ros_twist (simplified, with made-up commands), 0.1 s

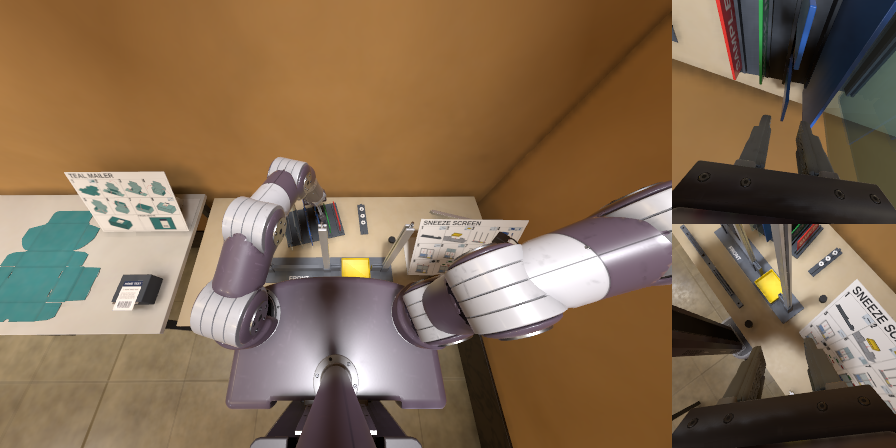R 202 -381 1145, 25 44 -87, 89 -45 3, 50. L 589 101 920, 51 12 -85, -23 97 0, 34. Base. Head 0 62. Camera 7 -2 1772, 47 0 -88, 0 -100 0

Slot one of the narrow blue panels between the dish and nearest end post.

right_twist: {linear: {x: 0.000, y: 0.000, z: 0.000}, angular: {x: 0.00, y: 0.00, z: 0.00}}
right_gripper: {position: 0.050}
left_twist: {linear: {x: 0.031, y: 0.007, z: -0.099}, angular: {x: 0.00, y: 0.00, z: 0.00}}
left_gripper: {position: 0.034}
cmd_vel: {linear: {x: 0.000, y: 0.000}, angular: {z: 0.00}}
head: {pan: 0.00, tilt: 0.00}
